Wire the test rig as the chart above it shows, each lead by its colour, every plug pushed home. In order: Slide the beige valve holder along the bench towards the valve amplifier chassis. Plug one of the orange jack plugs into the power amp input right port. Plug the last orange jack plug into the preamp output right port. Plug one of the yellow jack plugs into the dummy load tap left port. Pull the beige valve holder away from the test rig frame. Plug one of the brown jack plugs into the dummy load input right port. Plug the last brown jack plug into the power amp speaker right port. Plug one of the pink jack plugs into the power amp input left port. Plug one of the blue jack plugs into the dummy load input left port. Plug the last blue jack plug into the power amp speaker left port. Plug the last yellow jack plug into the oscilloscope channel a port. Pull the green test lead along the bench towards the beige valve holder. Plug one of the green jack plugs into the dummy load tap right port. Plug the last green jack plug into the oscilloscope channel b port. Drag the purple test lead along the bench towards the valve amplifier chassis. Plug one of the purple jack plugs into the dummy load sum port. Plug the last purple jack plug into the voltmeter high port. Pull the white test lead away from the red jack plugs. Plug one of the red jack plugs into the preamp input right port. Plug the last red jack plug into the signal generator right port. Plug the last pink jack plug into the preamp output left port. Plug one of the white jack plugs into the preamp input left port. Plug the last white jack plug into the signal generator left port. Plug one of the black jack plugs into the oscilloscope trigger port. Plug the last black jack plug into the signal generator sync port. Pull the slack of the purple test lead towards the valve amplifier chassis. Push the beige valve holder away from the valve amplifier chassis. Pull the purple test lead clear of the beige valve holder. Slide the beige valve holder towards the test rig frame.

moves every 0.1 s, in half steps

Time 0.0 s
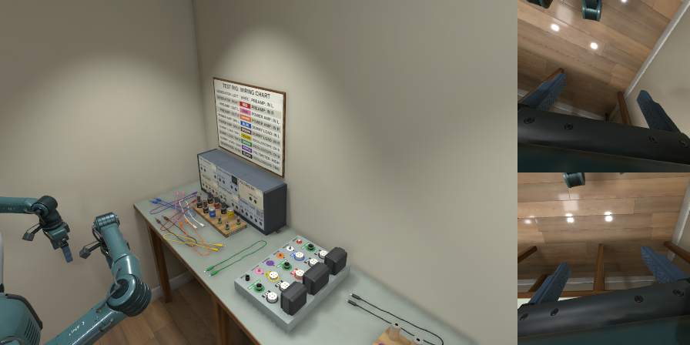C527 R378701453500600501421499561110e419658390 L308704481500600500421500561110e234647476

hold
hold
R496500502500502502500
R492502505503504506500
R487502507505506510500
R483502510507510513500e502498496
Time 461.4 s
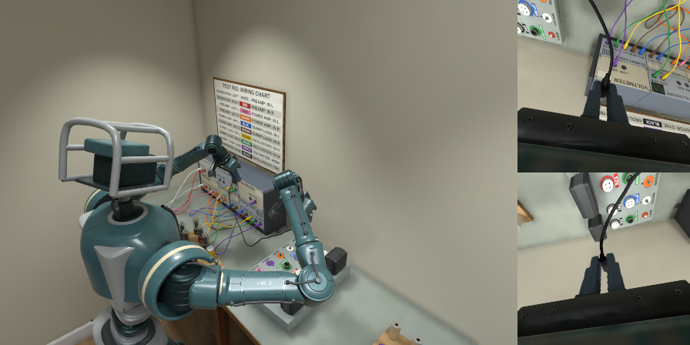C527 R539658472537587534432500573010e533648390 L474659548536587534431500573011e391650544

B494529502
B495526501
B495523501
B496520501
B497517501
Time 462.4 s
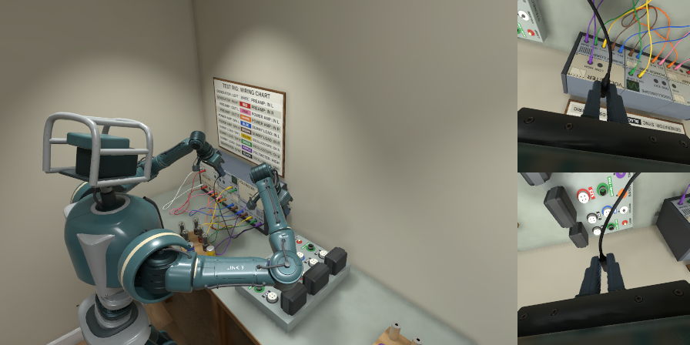C527 R522658484536586534431500572010e517648402 L457659559536587535431500572011e374650554

B499513500
B498521501
B498527501
B499529501
B499527501
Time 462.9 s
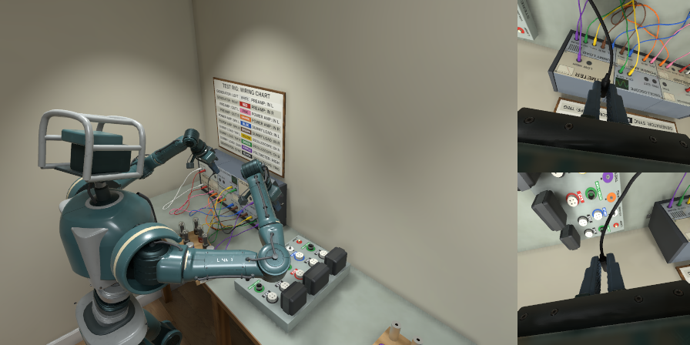C527 R514658492536586535431500572010e509648410 L449659567536587535431500572011e366650562

B499523501
B499516501
B499507501
L502500498500500500500 B500504500
B502509500
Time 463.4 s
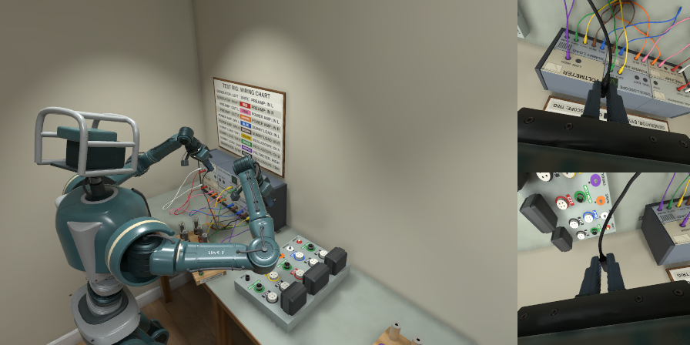C527 R508658498536586535431500572010e503648416 L443659572536587535431500572011e359650568

B504517501
B506524501
B507529501
B507531502
B506530502
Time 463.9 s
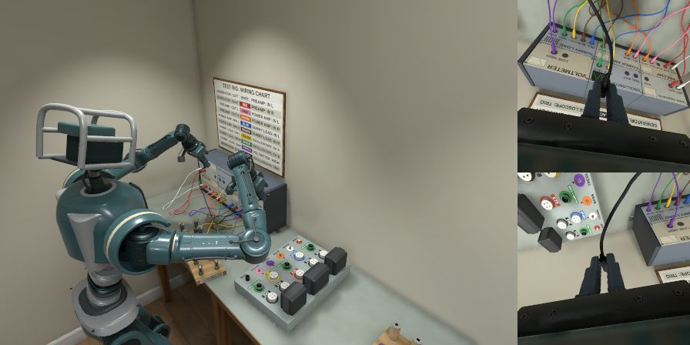C527 R501658510536587535430500572010e496648428 L435659585536587535430500572011e352650579

L500500500 B506527501
B505522501
B503515501
B501507500
B502504500
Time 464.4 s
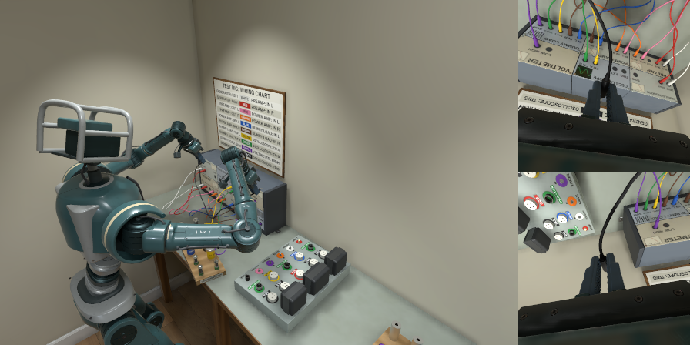C527 R495658520536587535430500572010e491648437 L429659594536587535430500571011e346650588

B504510500
B508518501
B510523501
B510523501
B508519501
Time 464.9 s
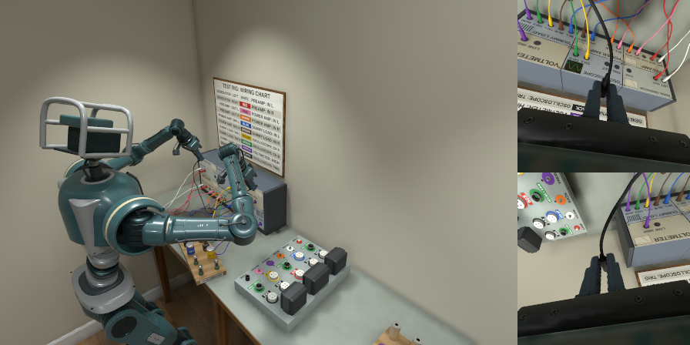C527 R491658530536587535430500571010e487648447 L425659604535587535430500571011e342650597

B504510501
B503505500
B506509500
B512518501
B516523502
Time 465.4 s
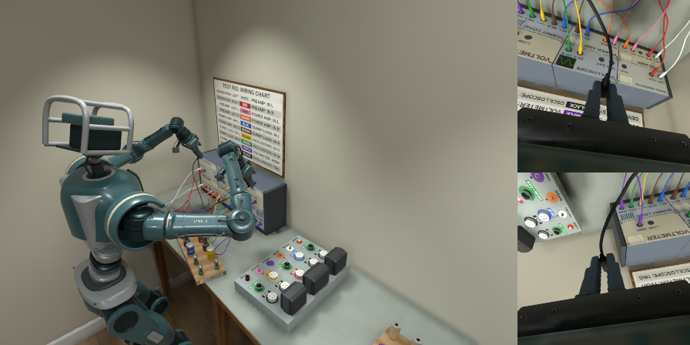C527 R490658536536586536430500571010e485648454 L423658610535587536430499571011e340650605

B516523502
B512518501
B506509500
hold
hold
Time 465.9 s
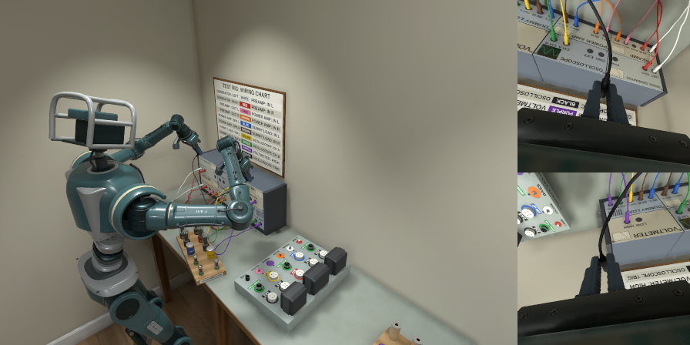C527 R487658547536587535430500571010e484648464 L421659621535587535429500571011e338650614

hold
hold
hold
hold
hold
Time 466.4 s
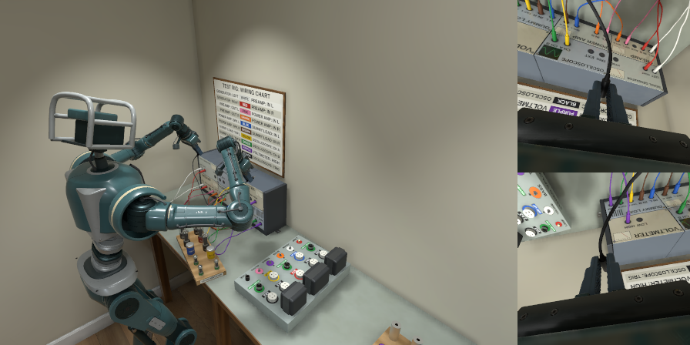C527 R487658547536587535430500571010e484648464 L421659620535587535429500571011e338650614

hold
hold
R491506511502500504500 L497504506
R478512526503500506500 L490508517
R462522548505500510500 L483514530
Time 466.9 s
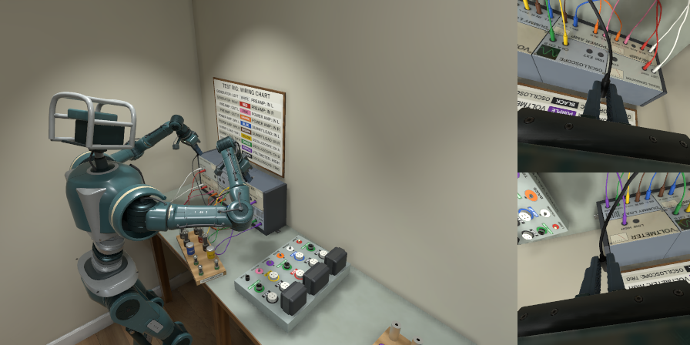C527 R485659549534587536430498571010e483649466 L420660622535587535429500571011e336650614

R448530565509498515500 L477518538498502502500
R441534574512498517500 L474520545
R437536578512500519500 L472522547498502500500
R435536580512500519500 L472522549500502500500
R437536578514500519500 L470522549500502502500
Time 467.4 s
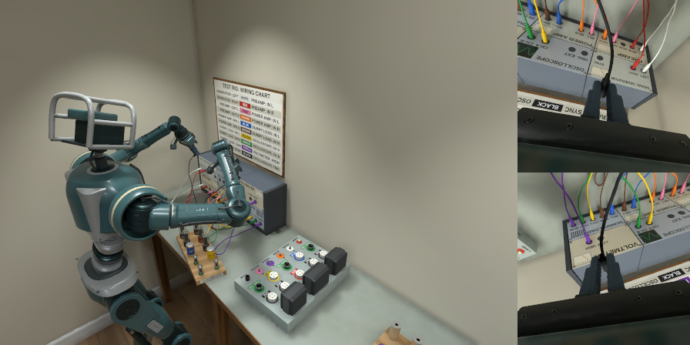C527 R469668569519587545431480570010e479656481 L413665634535588533431500572011e327653614

R437536578514500519500e476526546 L470522549500502502500
R437536578514500519500 L472522547498502500500
R437534578516500517500 L472522547498502500500
R437536580516502517500 L472522549500502502500
R437536580516502517500 L472522547500502502500
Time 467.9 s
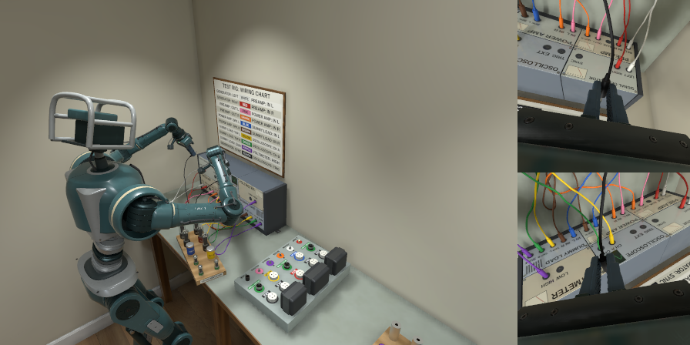C527 R451679591504583556437459566010e470664495 L405672647534588532432500574011e320655614

R439534578518502516500 L472522547498502502500
R439532578518502516500 L472522547
R439532578518502516500e456524540 L472522547500502500500
R439532578518502516500e453522538 L472522547500502500500
R441534578518502516500e447524537 L472522547498502502500
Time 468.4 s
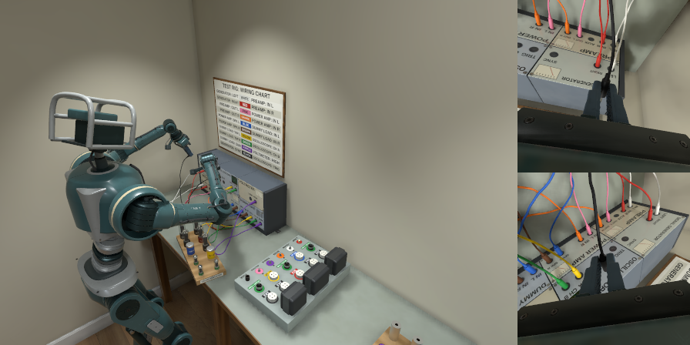C527 R434688613493573568447440559010e458672507 L398678660534589530434500575011e315656613

R450534573517504514500e449522533 L476520542
R464534562515504511500 L479516534
R484536546509502505500 L486510521
R505540532504500502500 L493504511500502500500
R516540521502500502500
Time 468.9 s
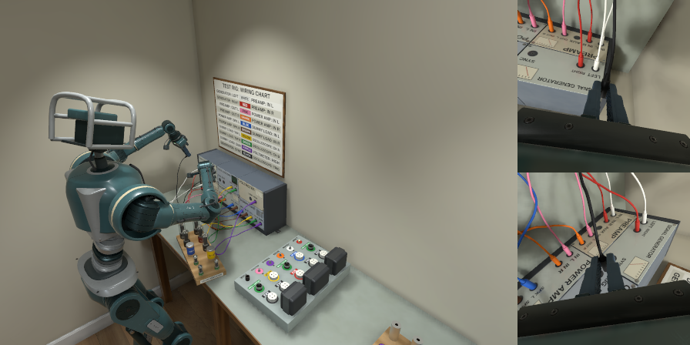C527 R426698628488565575453430554010e446676514 L393682668533590529435500576011e314656613

R520536516
R515526513
R509518507
hold
R504502500
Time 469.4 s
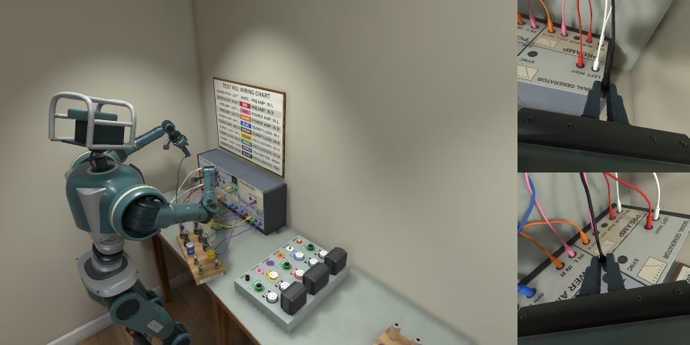C527 R429705631488565575454429554010e444677515 L393682668533590529435500576011e314656613

hold
hold
R504500502
R509502505
R513502507
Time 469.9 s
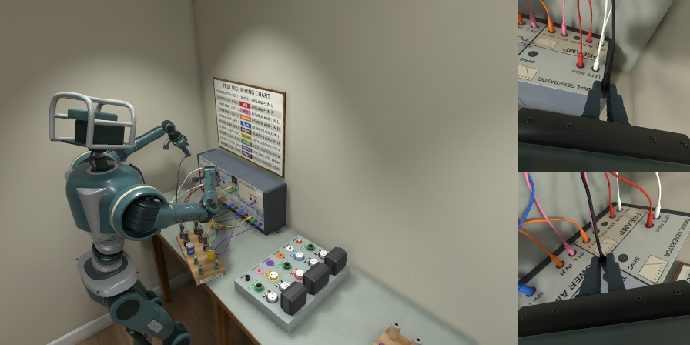C527 R431705632488565575454429554010e444676515 L393682668533590529435500576011e314656613

R515502509
R515500511
R513500513
R513500511
R513500509
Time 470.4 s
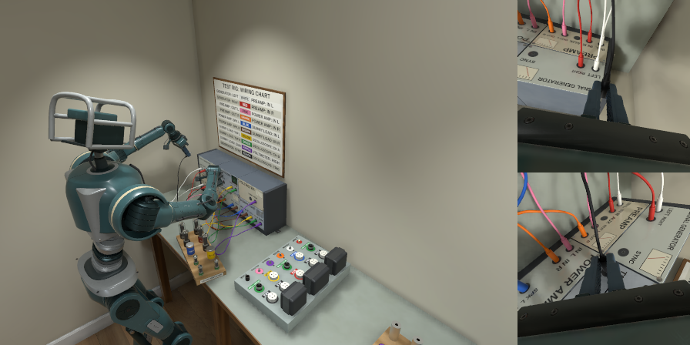C527 R434705634488565575454429554010e442674518 L393682668533590529435500576011e314656613

hold
hold
R511500509
R515500513
R520500516
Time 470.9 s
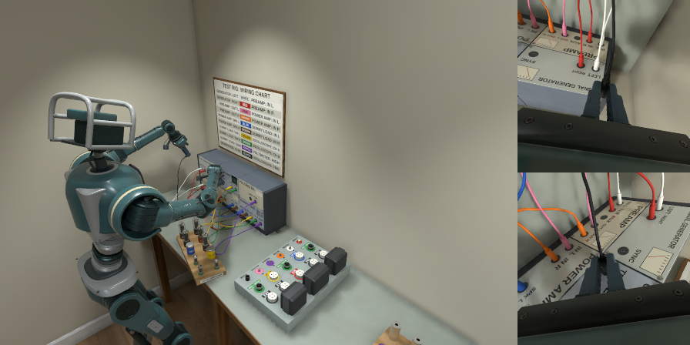C527 R435705635487565574454429554010e441672519 L393681668534590529435500576011e314656613

R524500518
R522500516
hold
R522500516
hold
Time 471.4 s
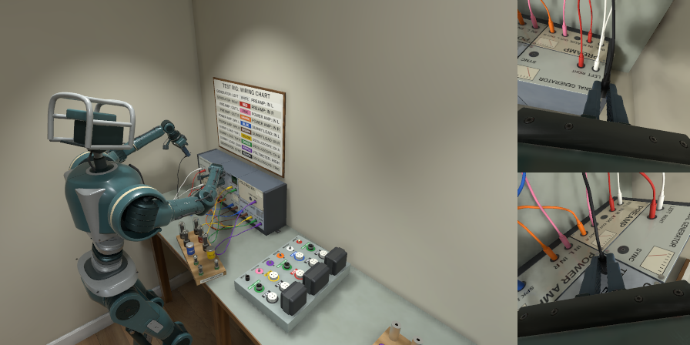C527 R435705635485566573454430554010e440671520 L392681668534590529435500576011e314656613

hold
R522500516
R524500518
hold
hold
hold
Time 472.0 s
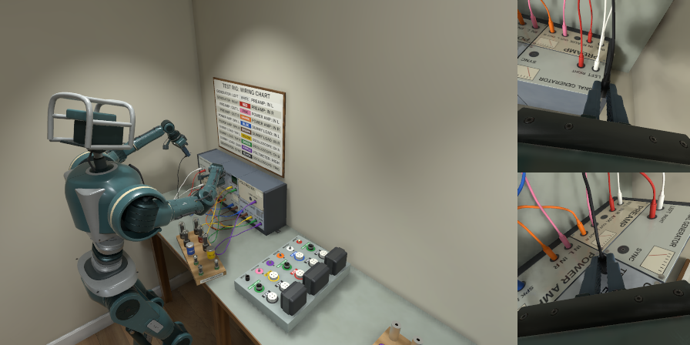C527 R435705636485566573454430554010e439670521 L392681668534590529435500576011e314656613

R511500507
R502500500
R500500498
R500500498502502498514
hold
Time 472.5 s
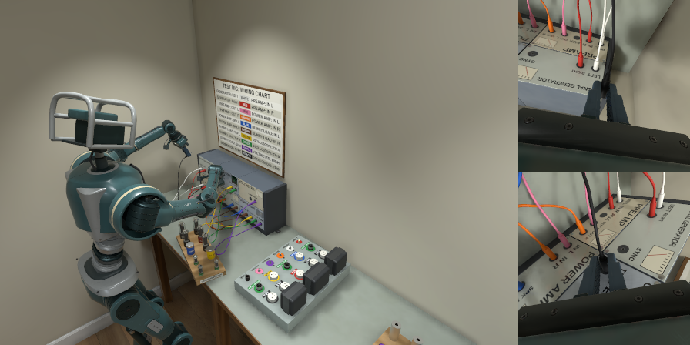C527 R435705636488565575454429553017e441672519 L393682668533590529435500576011e315656613

hold
hold
R500500498
R499496492500498500500
R497490486
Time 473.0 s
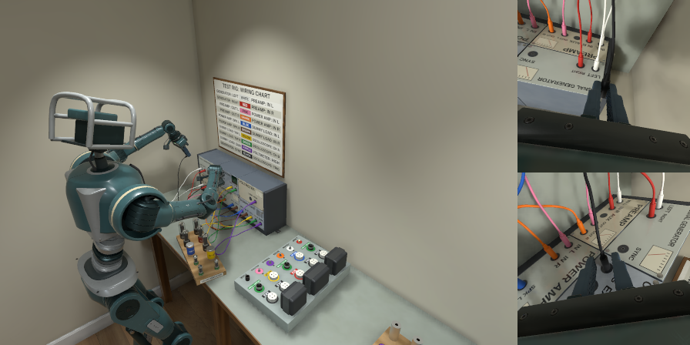C527 R435705634487565575453429553024e442673518 L393682668533590529435500576011e314656613

R496482476498498502500
R493474467496498502500e534504477
R487462463496498502500
R481452464
R477444464498498500500 L502500500
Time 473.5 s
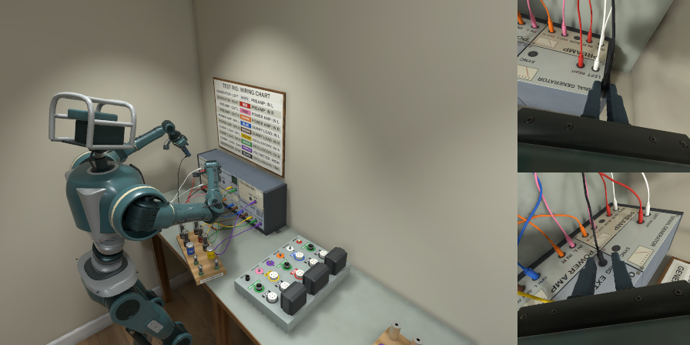C527 R432695625486566574454430554024e450674512 L393682668533590529435500576011e314656613

R479442464496498498500 L502502498
R494454458489500493500 L505502491498500502500
R510468451485500487500 L509504487496500504500
R527480441480498482500 L514504483496500504500
R536488436476498480500e535466483 L516506480496500504500
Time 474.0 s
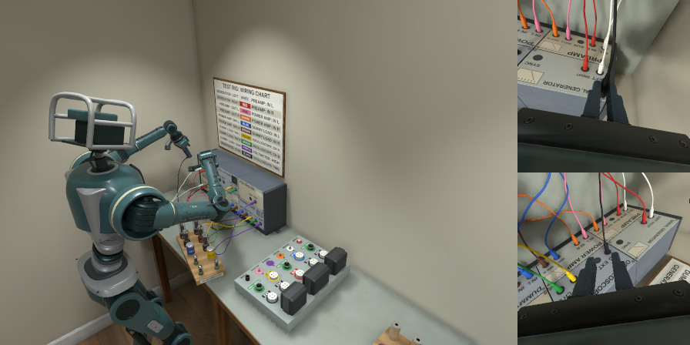C527 R434685611493576564446443562024e457670508 L395683665531591527435500576011e316656613

R538490434474498478500 L516508480496500504500
R540490434476500478503 L514508481496500504500
R542490436478500478500 L514508479496500504500
R542490436478500476500 L516506478496500504500
R540488434478500476500 L516506480496500504500
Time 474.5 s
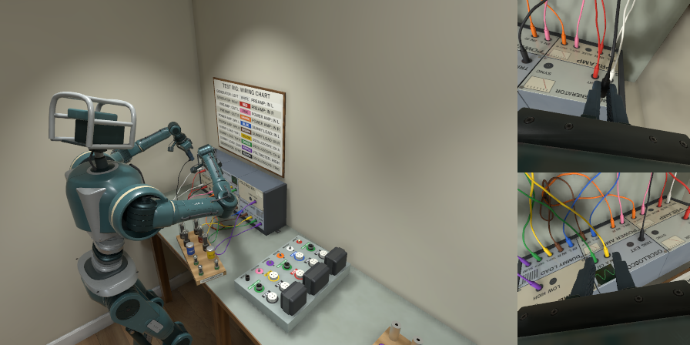C527 R445682593512588546436471571027e465662503 L400685659527593524435500576011e320657613

R540488434478502476500 L514506481494500505500
R542488436480502476500 L516506478494500505500e512496501
R540488438480502478500e522474478 L518508476496500504500
R533490449484502481500e517474484 L525514468495500507500
R525492462489502485500e513478487 L534522457491500511500
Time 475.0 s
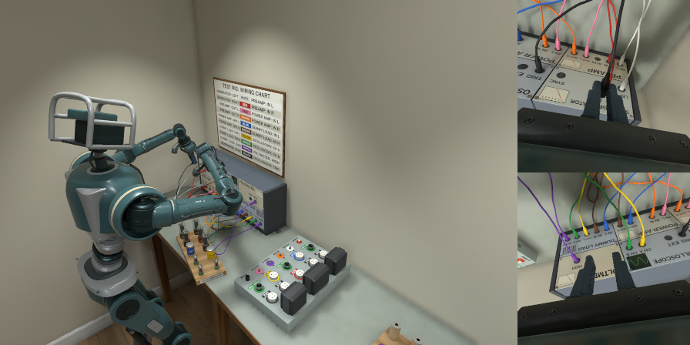C527 R455678577531590531434496575027e471655497 L405688652522596519435500576011e325657614

R514496479493502493500e507484493 L545530444487500513500
R507498491e506484495 L554536433485500515500
R502500498498500498500e502490500 L554538435485500515500
L549540447487500513500
R498500500500500500500 L540542472493500509500
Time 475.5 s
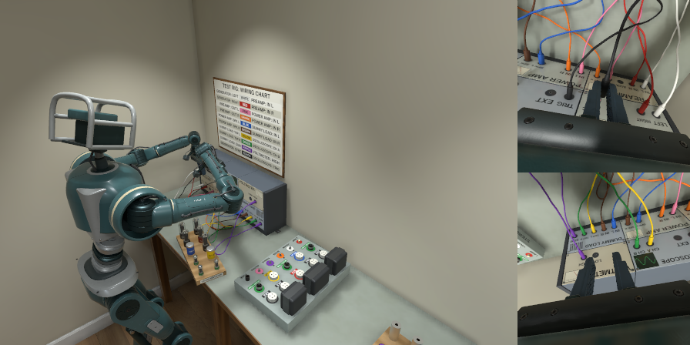C527 R457678575534590528435500576027e473652496 L419698636509599507435500576011e342660611

R500500500 L531544493496500504500
L525542508
L519538514
L513528513
L509518509
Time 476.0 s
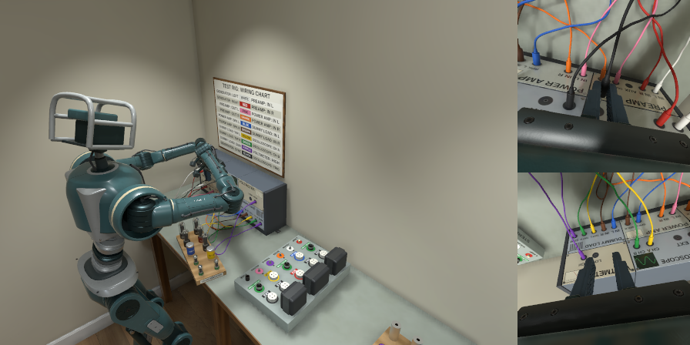C527 R457678575533590529435500576027e473652496 L424707639507600506435500576011e350662608

hold
hold
L500500500
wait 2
L502498504500502502500
L507494507
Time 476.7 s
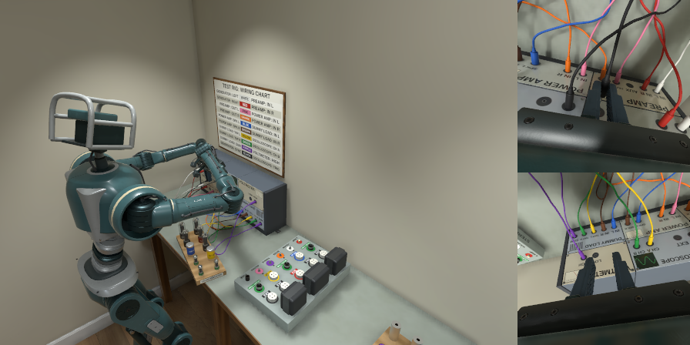C527 R457678575533590529435500576027e473652496 L425708639507600506435500576011e351662608

L511492511500502502500
L513494513
L515498513
L515498513
L513498511
